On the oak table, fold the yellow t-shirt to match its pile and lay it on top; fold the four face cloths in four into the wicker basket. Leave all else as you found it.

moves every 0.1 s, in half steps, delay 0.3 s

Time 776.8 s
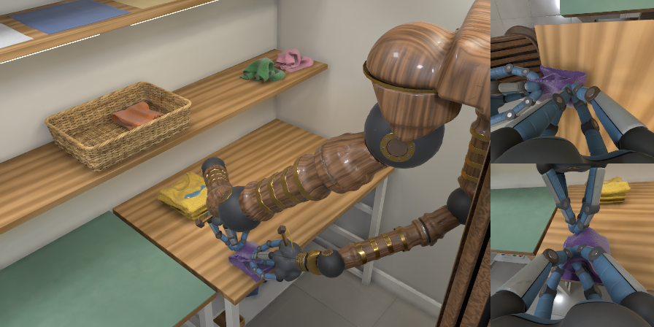C533 R499777534424540551561570536002t500493680i512500681m493514680r480499680e649709511 L481776550520596481402519496003t500508681i507497682m502485680r491499682e492672468

R498518498 L496516498
R500518494t500519488i472500481m507473483r529501483 L498518496
R500518492 L500518496
R500516494t500518489i473500483m507475484r527501484 L502516494
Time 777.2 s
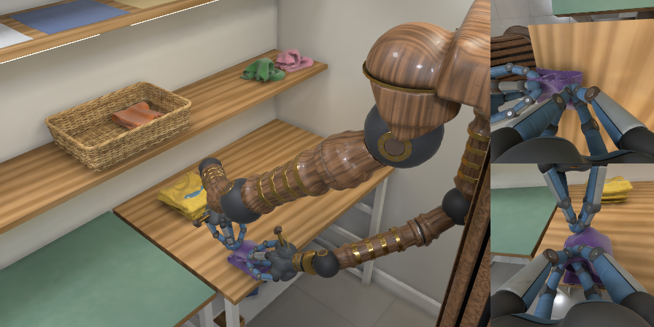C533 R497780535424540551561570536002t500493680i512500681m493514680r480499680e646709510 L479779552520596480402520496003t500508681i507497682m502485680r491499682e493670473

R500514496t500520487i470500480m507471481r531501482 L502514496
R502508496t500517489i474500483m507476484r526501485
L502500498
Rm507476485
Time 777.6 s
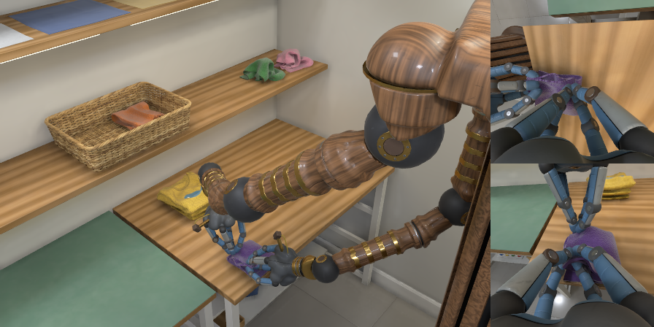C533 R496784534424540551561570536002t500493680i512501681m493514680r480499680e643709510 L478783551520596481402519496003t500508681i507497682m502485680r491499682e495671474

R502498500
hold
hold
hold
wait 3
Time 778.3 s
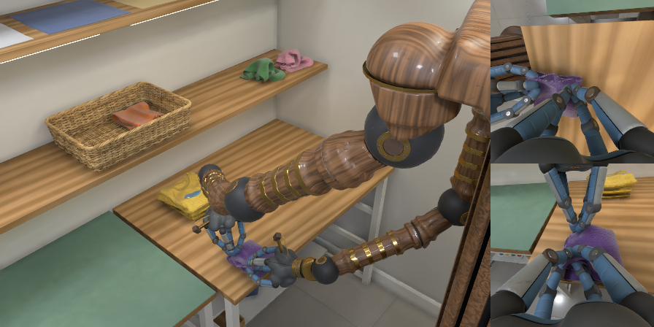C533 R496785534424540551561570536002t500493680i512501680m493515680r480499680e643709510 L478784551520596481402519496003t500508681i507497682m502485680r491499682e495671475

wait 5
R502502500 L502502498
R502504498 L502506498
R500506498 L502508498
R500508498 L502508498
R500506498 L502508498
R502504498 L502506496
R504502496 L504502494
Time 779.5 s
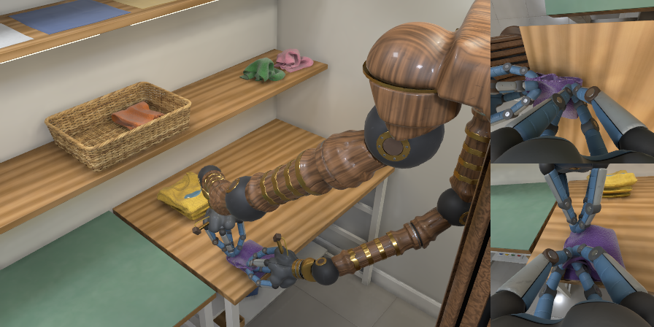C533 R496786534424540551561570536002t500493680i512501680m493515680r480499680e642709510 L478785550520596481402519496003t500508681i507497682m502485680r491499682e496671476

R508502492t500520487i470499480m507471481r531501482 L508500490
R512500488t500523484i466500475m507467477r535501477 L512498488
R516500486t500526482i462500471m507463473r539501474 L516498486
R516500486500502500500t500529479i458500467m507460469r542501470 L518498486
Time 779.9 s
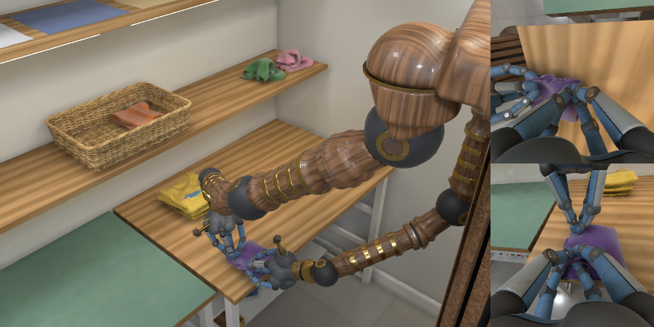C533 R496787534424540551561570536002t500493680i512500680m493514680r480499680e641709510 L478787550520596481402519496003t500508681i506497682m502485680r491498682e497671476

R516500486t500532476i455499462m507457464r546501465 L516498486e494504484
R516500486t500533475i453499460m507455462r547501463 L516498486
R516500488 L514498486
R514498488 L514500486
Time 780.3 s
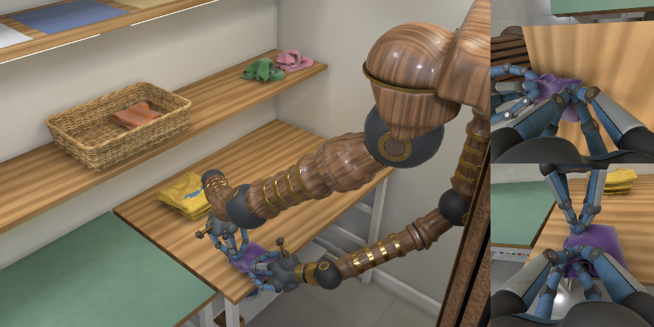C533 R499787531424540551562570536001t500494679i512501680m493514680r481499680e643709510 L481787547519596481402519496003t500508681i506497682m502486680r491498682e496674471

R510498490t500531477i456499464m507458466r545501467 L512498490
Rt500525482i463499472m507464474r538501474
Rt500520487i470499480m507472481r530501482 L502498498
R502498500t500517490i475499484m507476485r526501485
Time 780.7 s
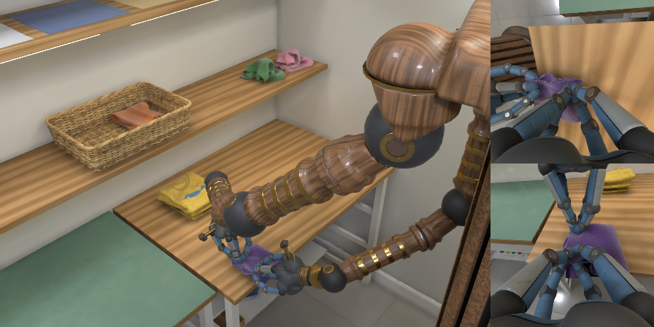C533 R502787528424541551562570536001t500494679i511501680m493514680r481499680e645709510 L484787545519596481402519496003t500508681i506497682m502486680r491498682e495676466

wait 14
Rt500513491i478499486m507479487r523501487
Rt500500496i492499493m507492493r512501493
Rt500487499i507500498m507505498r500501498
Rt500484501i511500499m507509499r496502499
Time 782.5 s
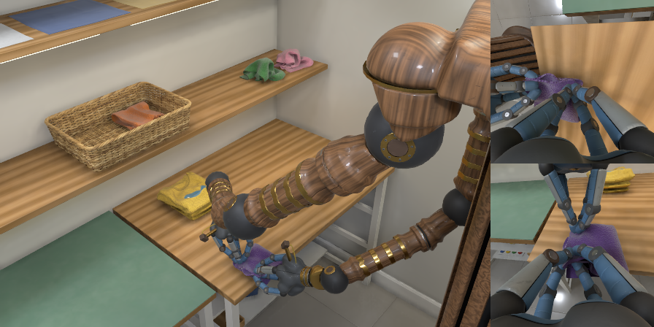C533 R502787528424540551562570536002t500493680i512501681m493515680r480499680e646709510 L484787544520596481402519496003t500508681i506497682m502486680r491498682e495676465

Rt500484501i512501500m507511501
Rt500489500i510501499m505510501r497501499
Rt500497499i504500500r499500500
Rt500501500i500500501m501506501
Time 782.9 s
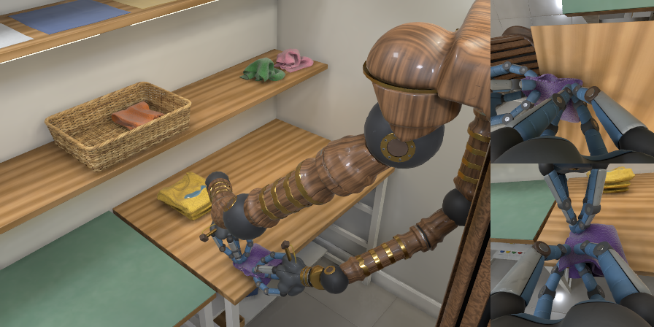C533 R502787528424540551562570536019t500480679i520500679m499519678r478500679e646709510 L484787544520596481402519496003t500508681i506497682m502486680r491498682e495676465

Rt500503500i498500501m500504502
Rm499504502
Rm498503502
hold
Rm498502502
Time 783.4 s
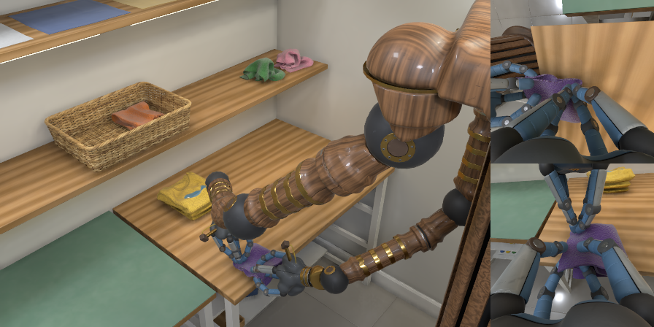C533 R502787528424540551562570536030t500476679i525500679m502525678r476500679e646709510 L484787544520596481402519496003t500508681i506497682m502486680r491498682e495676465

Rm498502502
R506500496m497502502
R510500490
R516500484m497502501
R522500480m497501501
R524498476
R526498476m500499500
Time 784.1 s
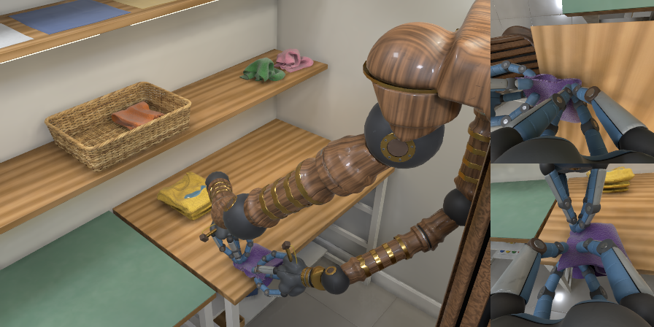C533 R503787527424541551562570536029t500476679i524500679m501525679r476500679e646709510 L484787544520596481402519496003t500508681i506497682m502485680r491498682e495676465

R526498478m501498499
R526500478m502498499
R522500482
R518500486m501499499
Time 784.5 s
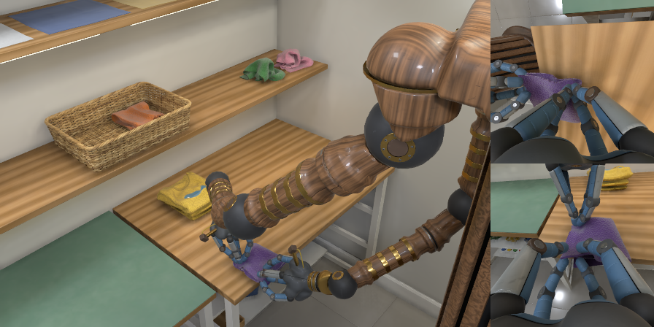C533 R508787522424541551562570536030t500476679i524500679m498526680r476500679e650709510 L484787544520596481402519496003t500508681i506497682m502485680r491498682e495676465

R514500492
hold
hold
hold
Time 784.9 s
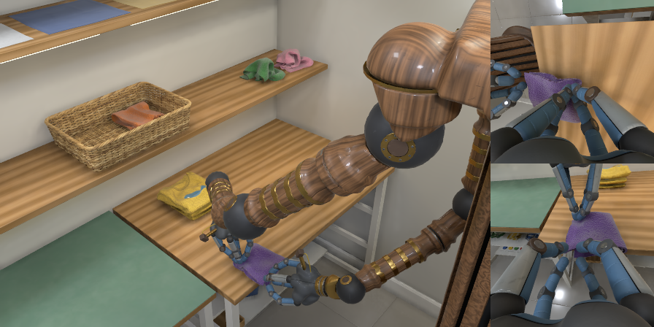C533 R513787518424541551562570536028t500476679i524500679m500524679r476500679e653709510 L484787544520596481402519496003t500508681i506497682m502486680r491498682e495676465

R502500500496502504500t500496500i503500500m500504500r496500500 Lt500465474i449503459m498545464r549502459
R504500500490506508500t500491500i509500500m500509500r491500500 L502496500t500478483i468503478m498532476r533502474
R506500502486508510500t500486500i514500500m500514500r486500500 L502494500t500500493i494503491m498508492r506502490
R506502502486508512500t500488500i513500500m500513500r487500500 L502492498t500512498i516502499m498492499r487501497
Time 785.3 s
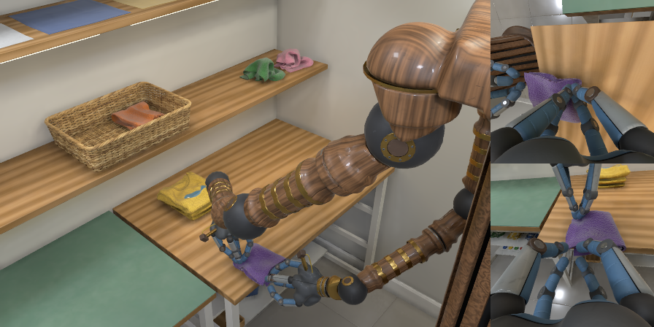C533 R514788518424540551562571535028t500476679i524500679m500524679r476500679e654709511 L484787544520596481402519496003t500508681i506497682m502486680r491498682e495676465

R506502502484510512500 L502492498t500514500i517501496m498489500r484500497
R508502502482512514500 L502492498t500511501i516501499m498488503r484499499
R508504502480512516500 Li509500500m499494502r492500501
R508504504480512516500 L502494500i503500500m500499500r498500501
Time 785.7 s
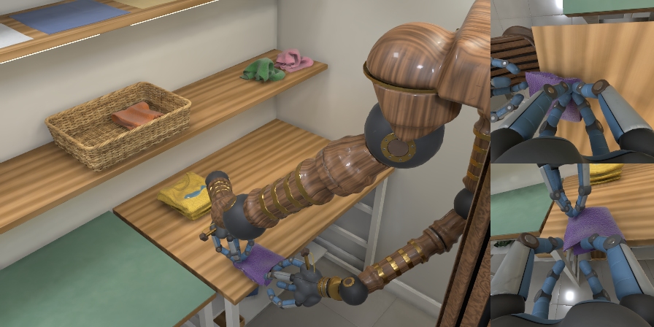C533 R514788518424540552557578524055t500462679i537500679m500537678r463500679e654709511 L484786544520596481402519496012t500515678i512500679m501484677r486501678e494676465

R508504504478512516500 L502488500m500501500
R508504504476514518500 L502482500r502500500
R508502502476514518500 L502478500
R508502502476514518500 L500476500i500500501
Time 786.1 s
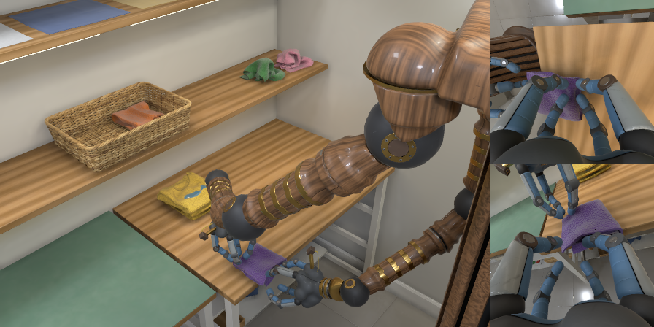C533 R516789519425539553549587506059t500461679i540500679m500539679r460500679e654709510 L484784544520596481402519496029t500524679i524500679m500475679r475500679e494676464

R508504504476516520500 L498474498
R508504504476516520500 L498472498
R508504504476516520500 L498470498
R510504504474516520500 L496472496500500500500
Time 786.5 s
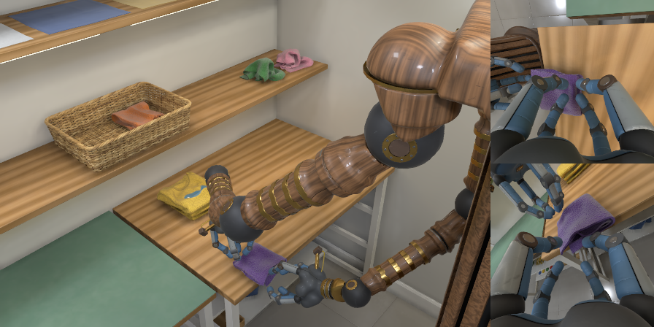C533 R517790520425538554535592484059t500461679i540500679m500539679r460500679e655709510 L484780544519596481402519496028t500524679i524500679m500476679r476500679e493676463

R510504502474514520500 L496474494502500502500
R508504502476514518500 L494474490502500502500
R508504504476514518500 L494476488504500504500
R508502504476514518500 L492478488506500506500e486498474
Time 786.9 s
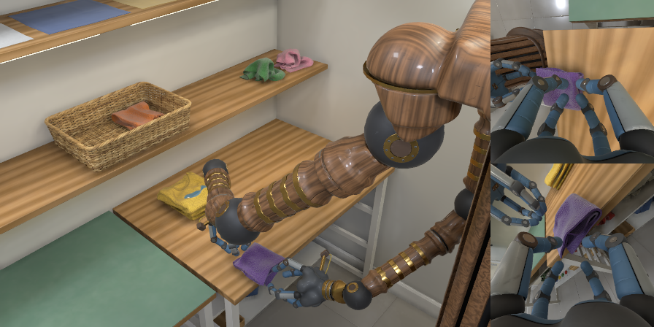C533 R519791521426537556517591463059t500461679i540500679m500539679r460500679e654709510 L483774544519596481402519497028t500524679i524500679m500476679r476500679e490675460

R508504504478514516500 L492480488506500506500
R508504502480512516500 L490480488506500506500
R508502502482512516500 L494484486506500506500
R508502504482512514500 L492486486506500506500
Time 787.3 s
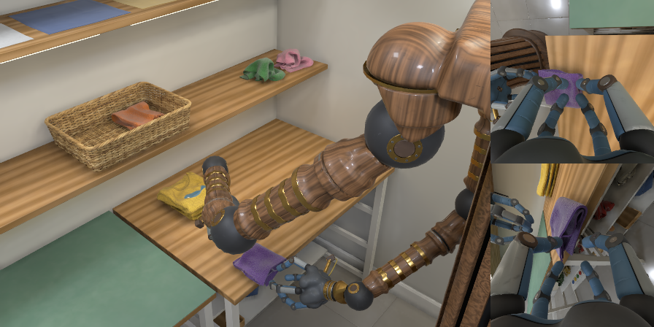C533 R520792522427537557500584445059t500461679i540500679m500539679r460500679e655709510 L480769542515598485401515497028t500524679i524500679m500476679r476500679e488675453

R506502504482510514500 L492488486506500506500
R506502502484508512500 L494488488506500508500
R506502502488508510500 L496488490506500508500
R504500502490508508500 L498490492504500504500
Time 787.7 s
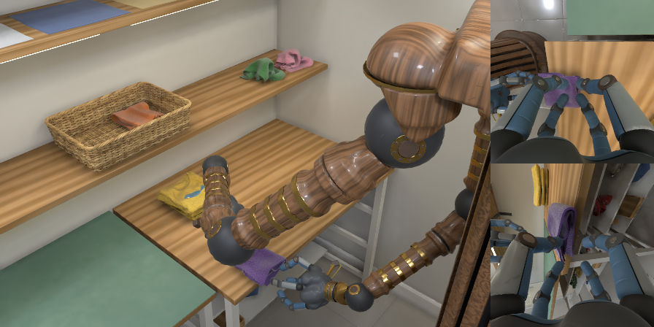C533 R521793522427537558485574434059t500461679i540500679m500539679r460500679e654709510 L478766539511599490401511498028t500524679i524500679m500476679r476500679e487677446

R502500500492504506500 L500494496502500502500
L502498498
R504498500500500500500
hold
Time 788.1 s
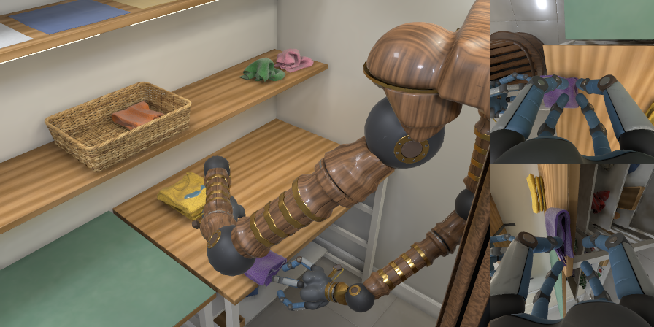C533 R522794523428537559476566429059t500461679i540500679m500539679r460500679e654709510 L476764537507600494400506498028t500524679i524500679m500476679r476500679e487678440

R502500500t500497500i503500500m500503500r497500500 L504498502
R502500500t500491500i509500500m500509500r491500500 L510504506502500502500
R504500498t500490500i510500500m500510500r490500500 L520510510504500504500
L528514514504500504500
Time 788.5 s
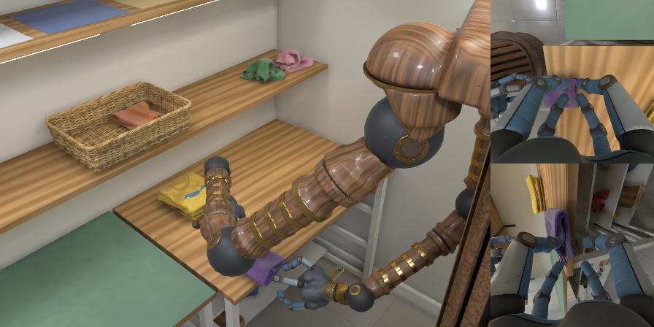C533 R522794523428537558476565428059t500460679i540500679m500540679r460500679e655709510 L477764537506600494400506498028t500524679i524500679m500476679r476500679e487678439

R506500498 L532518518504500506500
R506500498r499500500 L534522520504500506500
R506500498 L536526520504500504500
R506500496 L536530520504500504500
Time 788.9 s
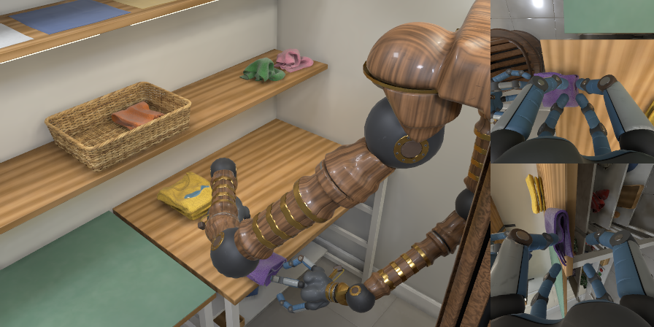C533 R523794523428537558476566428079t500450679i549500679m500549679r451500679e655709510 L481767540504600496400504498028t500524679i524500679m500476679r476500679e488680440

R506500496 L534532520504500504500
R506502498 L530536518
R506502498 L528538514
R506500496 L522536512
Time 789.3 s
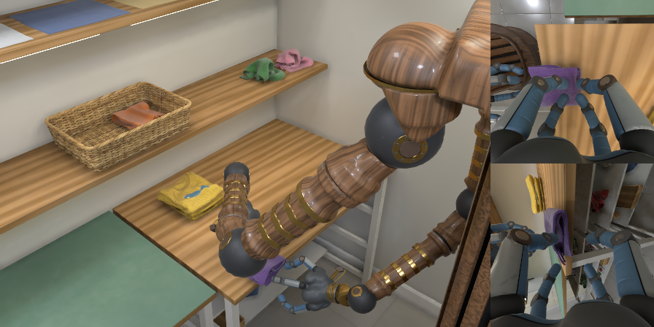C533 R524794522428537558476566428080t500450679i550500679m500550679r450500679e655709510 L488773544501600499400501498028t500524679i524500679m500476679r476500679e493683443

L518534510
R504500498 L514532508
R504500498 L514526504
L514514498
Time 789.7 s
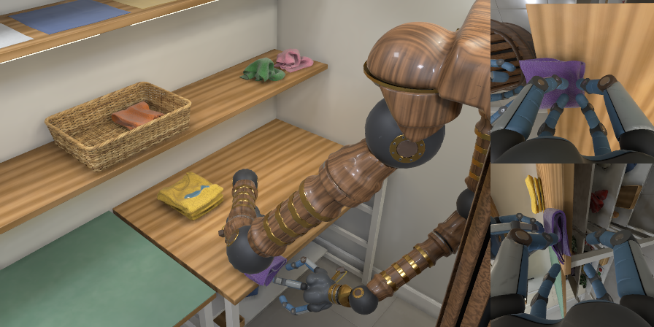C533 R525795521428537558476566428080t500450679i550500679m500550679r450500679e655709510 L493782548500600499400500498028t500524679i524500679m500476679r476500679e497685447

L514502490
L512498488
L514498488
L514500486
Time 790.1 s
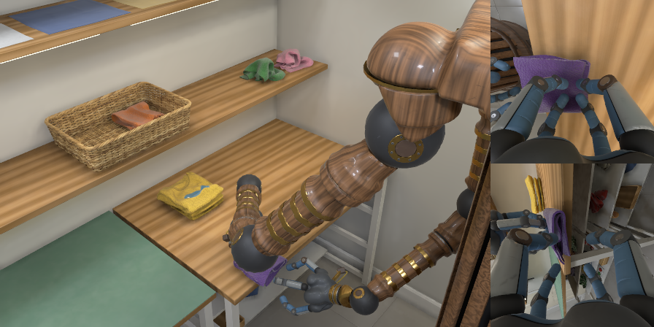C533 R525795521428537558476566428080t500450679i550500679m500550679r450500679e656709510 L496787548500600500400500498028t500524679i524500679m500476679r476500679e499686449

L514498488
L508484492e492496494
L502470496
L498462498
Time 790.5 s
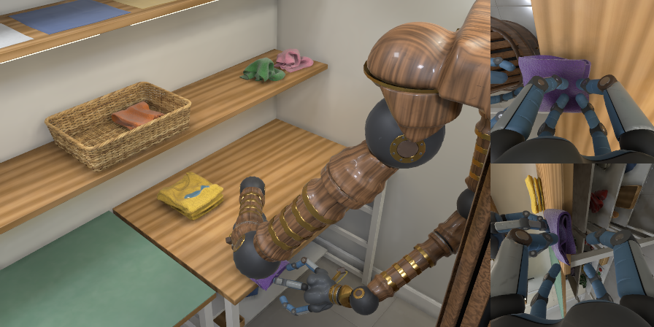C533 R525795521428537558476566428080t500450679i550500679m500550679r450500679e656709510 L498787546500600500400500498028t500524679i524500679m500476679r476500679e500688446

L496458496
L490454496
L484454494
L474458490
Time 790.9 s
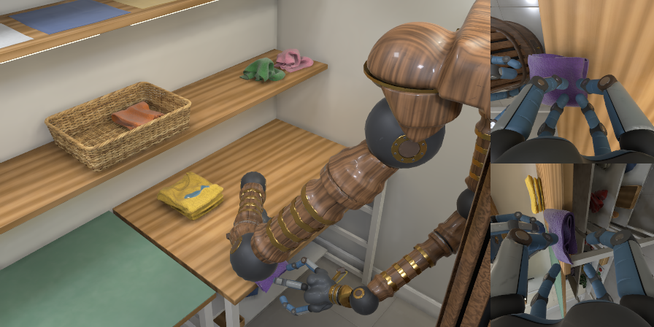C533 R525795521428537558476566428080t500450679i550500679m500550679r450500679e656709510 L498780545500600500400500498028t500524679i524500679m500476679r476500679e498687443

L466462486
L460466484
L452470482
L450474482
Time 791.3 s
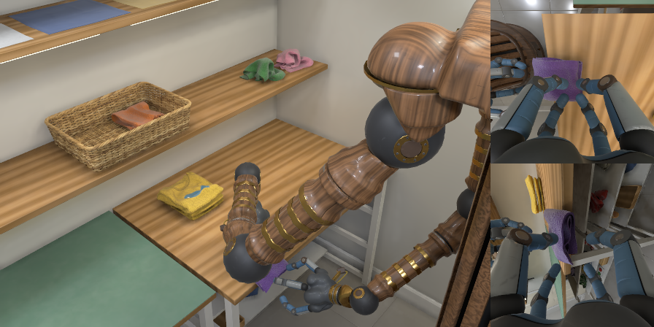C533 R525795521428537558476566428080t500450679i550500679m500550679r450500679e656709510 L493771543500600500400500498028t500524679i524500679m500476679r476500679e495685440

L450478480
L452480482
L454484482
L462488484
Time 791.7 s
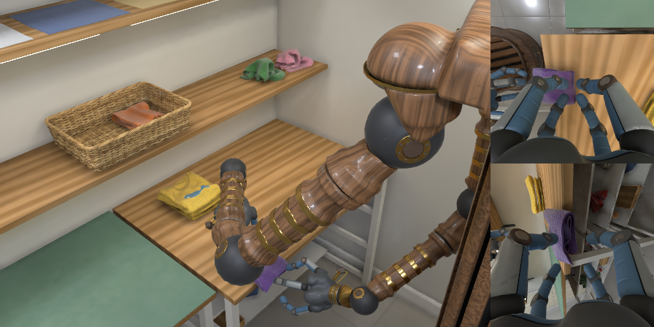C533 R525795521428537558476566428080t500450679i550500679m500550679r450500679e656709510 L483765539500600500400500498028t500524679i524500679m500476679r476500679e491682436

L470490488
L482492494
hold
hold
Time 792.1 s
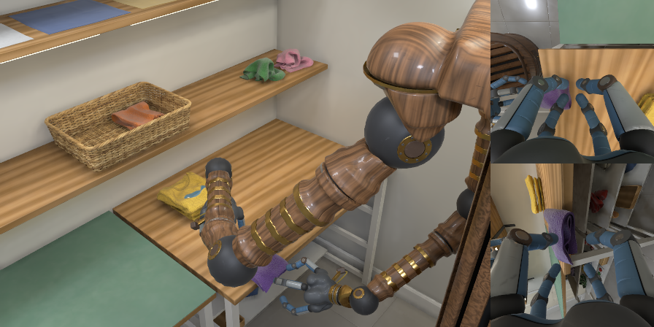C533 R525795521428537558476566428080t500450679i550500679m500550679r450500679e656709510 L473762536500600500400500498028t500524679i524500679m500476679r476500679e487680433

hold
R500500500500502500500t500494500i506500500m500506500r494500500
R498500502500504500500t500490500i510500500m500510500r490500500
R496500504500506500500
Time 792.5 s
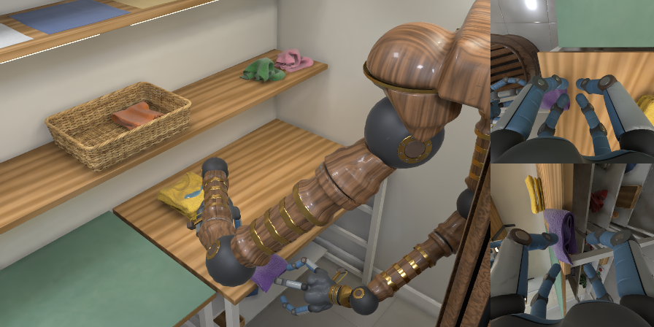C533 R525795521428537558476566428080t500450679i550500679m500550679r450500679e656709510 L471761535500600500400500498028t500524679i524500679m500476679r476500679e486679433

R496502506500506500500
R496504506500506500500
R494502504500506500500
R494500504500506500500
